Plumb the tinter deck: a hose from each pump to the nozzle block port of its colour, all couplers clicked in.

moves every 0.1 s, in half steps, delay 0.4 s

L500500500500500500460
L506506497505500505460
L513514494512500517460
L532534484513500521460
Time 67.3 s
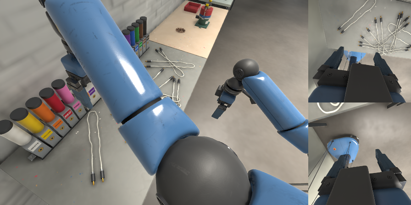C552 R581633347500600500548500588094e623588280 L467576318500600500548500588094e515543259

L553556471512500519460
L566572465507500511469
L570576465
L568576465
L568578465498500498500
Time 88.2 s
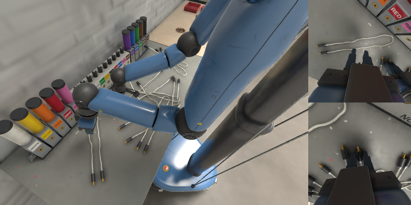C552 R458664366483598497487500599024e540577387 L440640321477597500500500600024e532589304

hold
R502484500
R504462501 L500500502
R510436503 L505500511500498500500
R516418512500502500500 L511502527
R521424540500508502500 L522504550500496498500
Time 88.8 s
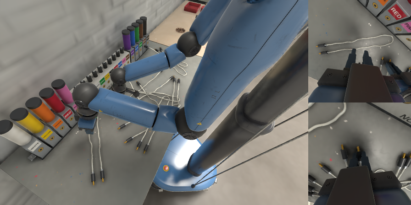C552 R458662366482598497487500599014e541577387 L440640321477597500500500600024e532589304

R525446571500512502500 L531506571500494498500
R528472593500516502500 L537508582500492498500
R529490601500520502500 L537508586501492496500
R529500603500520502500 L535508582501492496500
R527500601500520502500 L532508575502494498500
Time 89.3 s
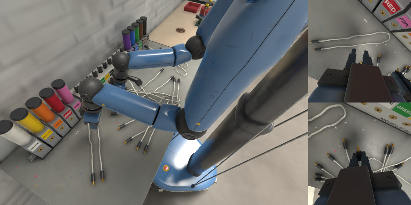C552 R463645375481598498492500600014e552583392 L445641331478598499497500600024e532589304

R527500601502520502500 L523506558502496498500
R529498599502520502500 L515502536
R529498599502518502500 L508500519
R529500601502518502500 L505500509
R527498601502520504500 L500500502500498500500
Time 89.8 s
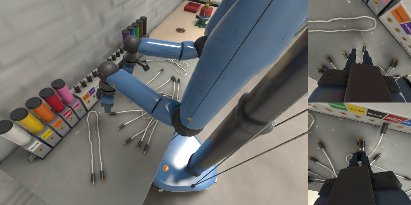C552 R470643403479598502511501599014e563586399 L453643352480598498490500600024e529589306

R527498601502520504500 L500500500
R529498601502518502500
R527500601502518502500
R525506602502520502500
R520514594502518502500
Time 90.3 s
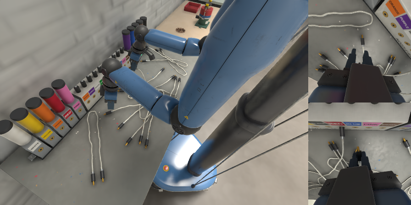C552 R478643431477597507529500596014e568587403 L455643355481598498489500599024e529589307

R505530568502512502500
R491542539
R490532517500502500500
R493514505
hold
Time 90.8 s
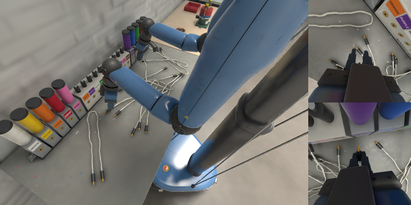C552 R483647456476597511544500590014e566586409 L455643355481598498489500599024e529589307

hold
hold
hold
hold
hold
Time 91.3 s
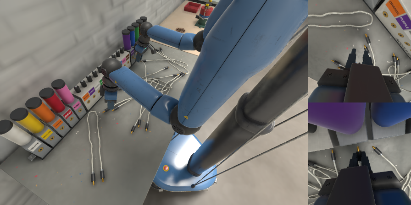C552 R482652458476596511545500590014e564586411 L455643355481598498489500599024e529589307

L495506505500490500500
L487516510500478500500
L478530517500464502500
L473542524500450502500
L469550526500444502500
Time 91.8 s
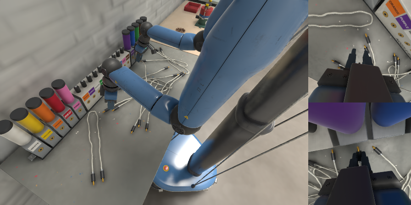C552 R482652458476597511545501590014e564586411 L454644355481598497486500599024e528589307

L469554524500446502500
L478556517500460500500
L489552509500478500500
L496534502
L500514500500498502476
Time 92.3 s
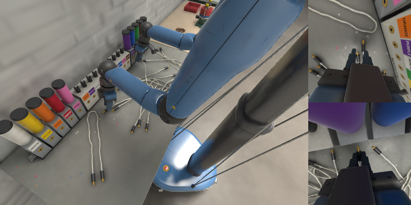C552 R482652458476597511545501590014e564586411 L447656361483598489444500583024e517587317

L502504500
hold
R500500502
hold
hold
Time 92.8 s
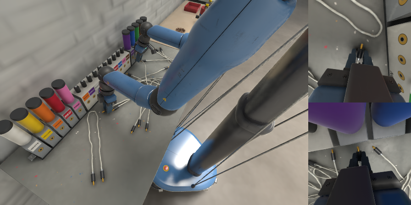C552 R482652458476597511545501590014e564586411 L445664362484598486436500577024e513585320

hold
hold
L502484502
L502464504
L507436505500502500500
L507418507500508500500
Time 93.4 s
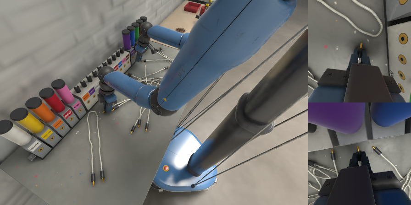C552 R482652458476597511545501590014e564586411 L445664362484598487436500577014e513585320

L503424508498530500500
L497442508498554500500
L491468507498566502500
L489488507499570504500
L487496508499572504500
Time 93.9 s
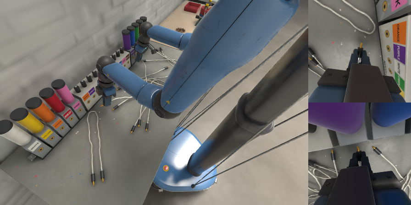C552 R482652458476597511545501590014e564586411 L446647364482598489445499583014e517586318

L487498508499574504500
L485504510501572504500
L483514510502568504500
L479530511501548504500
L477542511500524502500
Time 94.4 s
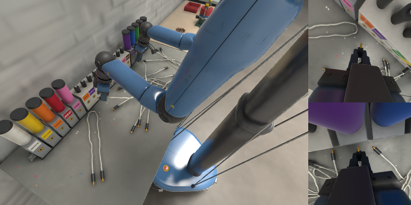C552 R482652458476597511545501590014e564586411 L443643366475597502509500600014e520587314

L485532508
L495516505500502500500
L498504502
hold
hold
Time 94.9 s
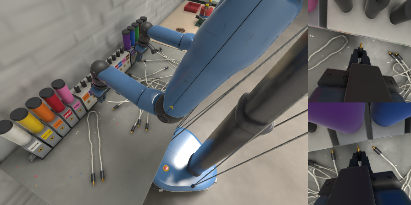C552 R482652458476597511545501590014e564586411 L438651369476596512544500590014e517587315

hold
R490500503502500500500 L490500503498502498500
R483500508 L481498506
R479498511 L479498509500502498500
R481500510 L481500510
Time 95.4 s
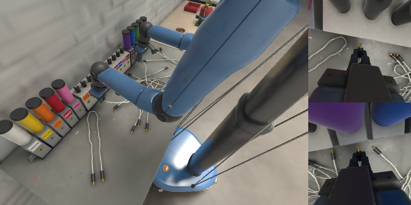C552 R482652458476596511545501590014e564586411 L438651369476596512544500590014e516587316

R479498511 L481500510
R471500514502500504500 L471498514500500502500
R451502524505500507500 L453500524503500508500
R436502532505500511500 L436502532505498511500
R436502534 L438502532505500511500
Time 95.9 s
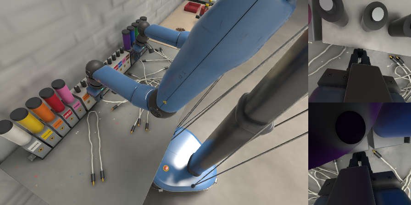C552 R478652460477597512545500589014e559584413 L434651371478597511546500589014e511585319

R445502529 L447502527
R470502516503498506500 L471500514503500506500
R496500502502500500500 L498498500500500500500
R506500497500500500500 L507498495
R509500495500500500500 L513498492
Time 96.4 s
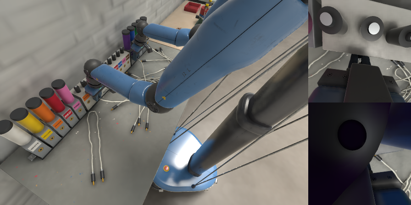C552 R476652461476596512545500589014e554582416 L432652373477597512545500589014e506583322

R507500495 L511498493500500500500
L509498495
hold
hold
R507500495500500500510 L511498493500500498510
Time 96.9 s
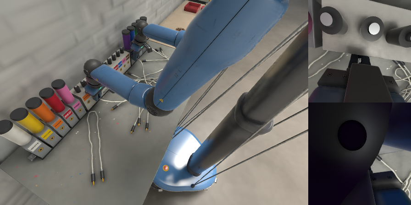C552 R476652461476596512545500589014e558584414 L432651373477597512546500589014e510585319

R509500495
hold
hold
hold
hold
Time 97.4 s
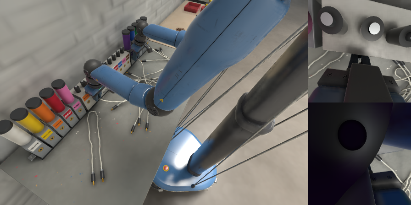C552 R476652461476596513545500589014e559584413 L432652373477597512546499589014e511585319

R500496500 L500498500
R502484500 L502488500
R510470501 L508474503500496500500
R531462522500506500500 L523462519500480502500
R551460550500514500500 L535458540500464502500
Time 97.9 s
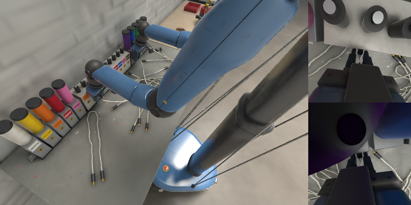C552 R477651460476596512545500589024e559584413 L434651371478597512546500589024e512585319

R561474571500518500500 L544470561500450500500
R565492583500520500500 L546486575500440500500
R562498589500520498500 L542500579500438500500
R560496589500520498500 L540508580500438500500
R559496587500520500500 L538520574500440500500
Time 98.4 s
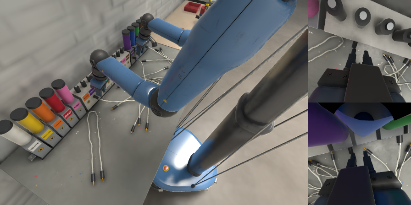C552 R487642470477596514553500585024e564585414 L440642379475597506522500598024e514585322

R561502585500520500500 L533530566500446502500
R560522579500520498500 L527524551500458502500
R553536572500520498500 L521512536502470500500
R542530557502516500500 L511504521502484500500
R530514543502510500500 L503502508500494500500
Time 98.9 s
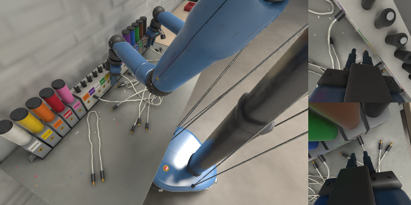C552 R504642494481597517568500573024e566584422 L451647400475596490466500594024e509578339

R517504522 L500500502
R507500509500502500500
R504500501500502500500
hold
hold
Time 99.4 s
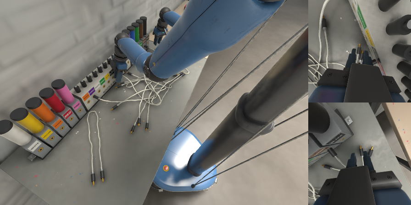C552 R514649509483597520576500565024e565581430 L454648406476596487452500588024e508574346

hold
R500512498 L498506496502502504500
R501524496 L491516495505508507500
R505542491502500502500 L485532492510516515500
R507558491 L481544490513520521500
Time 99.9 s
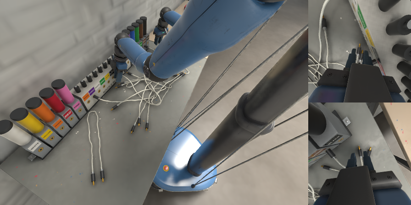C552 R515649509484597520577500564024e565581430 L454648406476596487453500588024e508574346

R505556493 L485552492510516517500
R502540498500502500500 L492552497507508509500
R500524500 L498536498502504504500
R498512502 L500516500
L504504503502498498500
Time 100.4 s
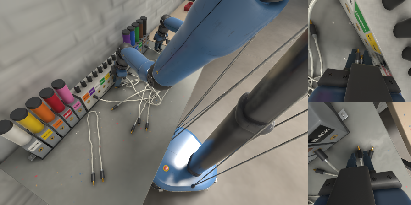C552 R516661507483596521577500564024e565581430 L450658404463593498465488593024e511579340

L509502505501496494500
L515502506500496488500
L519502510500494484500
L522502511500492484500
L519502510502494484500
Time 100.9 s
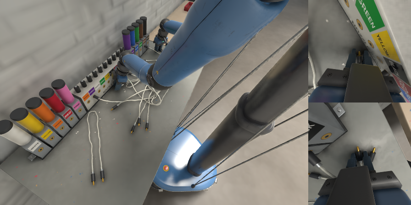C552 R516664507483596521577500563024e564580431 L451663404463593500465486593024e510578341

L515502506503496490500
L508500503501498494500
hold
L500500500
hold
